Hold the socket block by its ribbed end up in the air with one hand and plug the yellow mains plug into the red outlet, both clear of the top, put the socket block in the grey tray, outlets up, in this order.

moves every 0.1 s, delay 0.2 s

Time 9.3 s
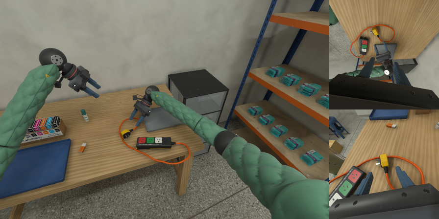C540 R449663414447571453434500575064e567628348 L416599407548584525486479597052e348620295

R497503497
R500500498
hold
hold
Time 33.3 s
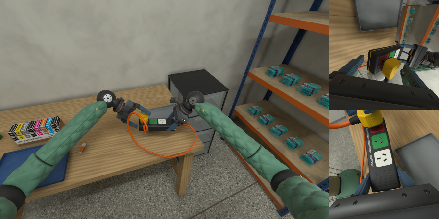C540 R501651399433574495492500600066e617646311 L469638397581559500559419504110e362637293

R495504498499500512500 L506498499500501486500
R495504499500500511500 L508497499500501487500
R495503499499500509500 L507496500500500489500
R495502499499500508500 L507498499500500491500
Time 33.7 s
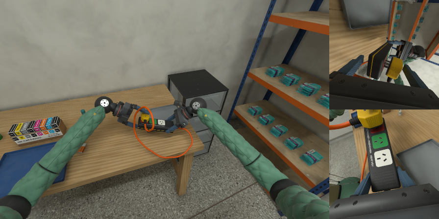C540 R499654399422562494492500600066e615651305 L471638398590543499543410503110e367645288

L504498499
R499499498500500503500 L502498499500500498500
L500498499
L500499499500500500460
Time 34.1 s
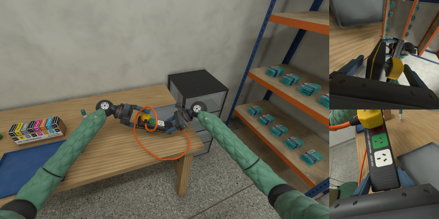C540 R497654399419558493492500600066e614654303 L473637398593537499537407503110e370648287

L499499499500500500460
L500498499500500500460
L500498499500500500460
L500498499500500500460
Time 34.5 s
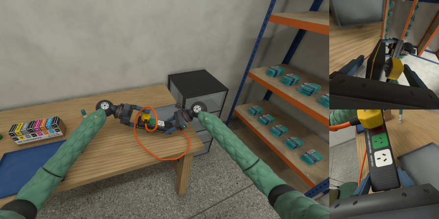C540 R497654399419558493492500600066e614654303 L473638398593537499537407503087e370648287

R500498499 L500499498500500500460
L501498498501500500460
L501498498501500500460
L500498499500500500460
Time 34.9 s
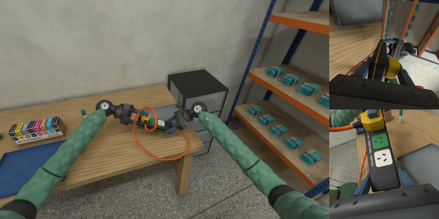C540 R498654399418557493491499600066e614654303 L473638398593537499537407503066e370648287

hold
hold
hold
hold
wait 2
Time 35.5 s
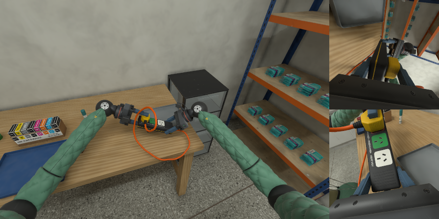C540 R498654399418557493491500600066e614654303 L473638398593537499537407504066e370648287

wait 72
L501497498500501499530
hold
hold
L500498498
hold
hold
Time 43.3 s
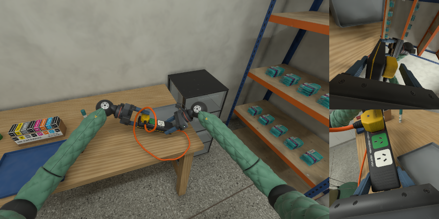C540 R497655399419558493491500600066e614654303 L473637398593537499537407503096e370648287

L498498499
L494496499
L487493499
L477489499
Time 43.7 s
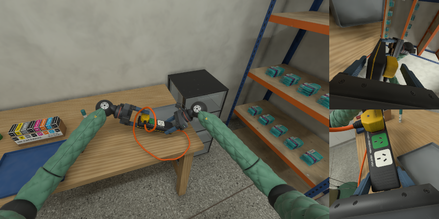C540 R497654399419558493492500600066e614654303 L472637398593536498536407503096e369648287

R500497501 L467484497
R500498506500500500500 L462480493
R502499514500500498500 L461477488e480490491
R504500526500501495500 L464475483e480491488
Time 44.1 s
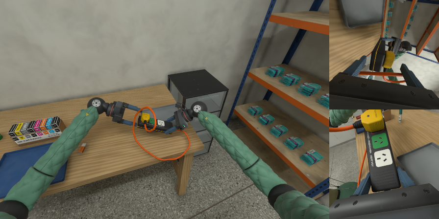C540 R498654400419558493492500600066e614653304 L460632397593537499537407503096e362644284

R506500537500501492500 L467474480e480491487
R507501546501501490500 L472476481
R508501552501501489500e478476544 L476479483
R509501554501501489500e475475544 L484485487500500500500
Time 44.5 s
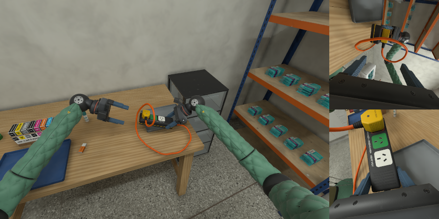C540 R500656415426567494492500600066e610647316 L446622390593537499537407503096e352640277

R508501551501501490500e474474541 L491491492
R509504549501501490500e473474538 L496494496
R508508540501501492500e474479531 L500497498
R506515530501501494500
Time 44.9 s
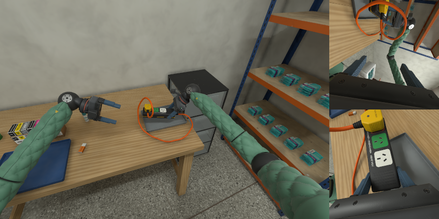C540 R504659439440580495494501600066e602636332 L441618386593537499537407503096e349638274

R504522518501500497500
R502525507501500499500
R501524501
R501521498
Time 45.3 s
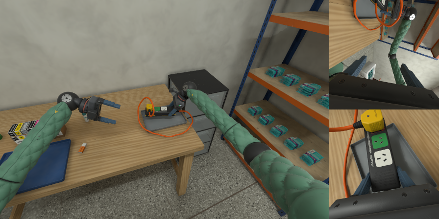C540 R505669446445583496494501600066e596633337 L441618386593537499537407503096e349638273

R501514499 L501498499
R501508499
R501504499
hold
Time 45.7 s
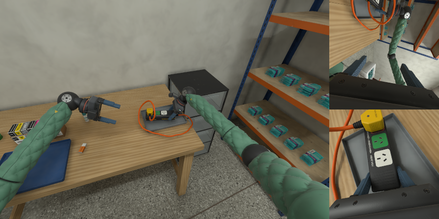C540 R505675446445583496494501600066e595635336 L441618386593537499537407503096e349638274

hold
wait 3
L502498499
hold
hold
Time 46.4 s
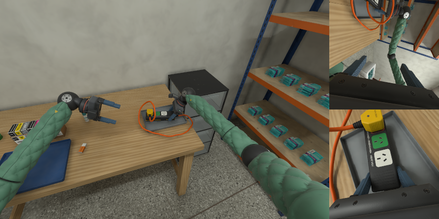C540 R505676446445584496494500600066e595635336 L441618386593536499537407503096e349638274

hold
R501499499501500501524
hold
hold
hold
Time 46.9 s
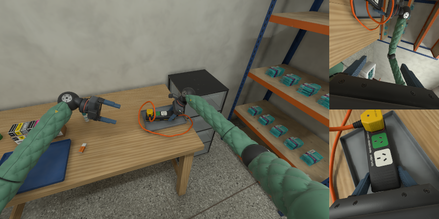C540 R505676446445584497494500600090e595635336 L441618386593536499537407503096e349638274

R501497499
R503494499500500500500
R507489499
R512482500e500496504
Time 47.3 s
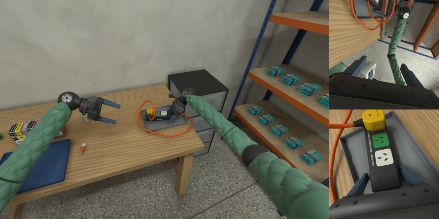C540 R505675446445583497494500600090e596635336 L441618386593537499537407503096e349638274

R516475500
R519468500
R521462500
R523457501
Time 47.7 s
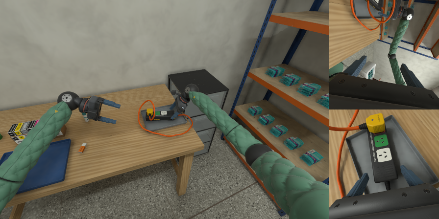C540 R511666446445583497494500600090e600632336 L441617386593536499537407503096e349638274

R522455501
R520457500e505486508
R515464499
R510474500
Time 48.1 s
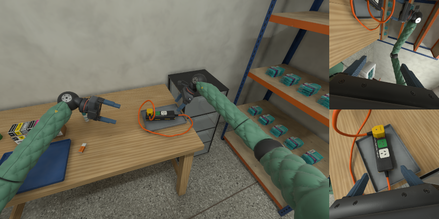C540 R520647447445583497494500600090e607627338 L441618386593537499537407503096e348638274

R507484500
R504492499
hold
hold
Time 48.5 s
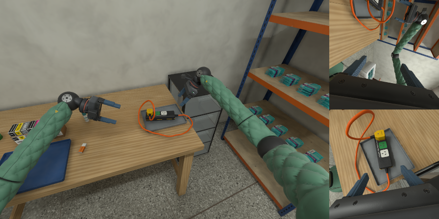C540 R523641447445583497494500600090e609624338 L441618386593537499537407503096e349638274

hold
hold
hold
hold
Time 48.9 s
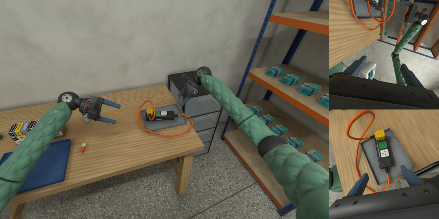C540 R523641447445583497494500600090e609624338 L441618386593537499537407503096e349638274

hold
hold
hold
hold
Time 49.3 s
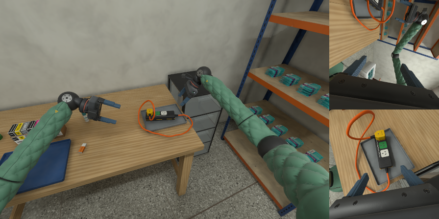C540 R523641447445583497494500600090e609624338 L441618386593537499537407503096e349638274

done
